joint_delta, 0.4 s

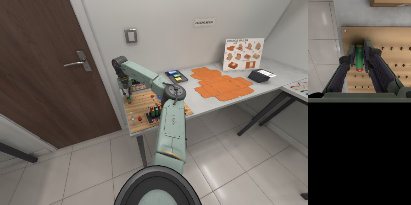R joints 14 92 -81 74 -91 99 35, 792 239 25, 0 0 -100, 43 -90 0, 17. Torso joints 589. Base. Head 4 44. Camera 238 6 516, 72 5 -70, 7 -100 0

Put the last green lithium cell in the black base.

R603509547643497460517492 B500500500 E499500
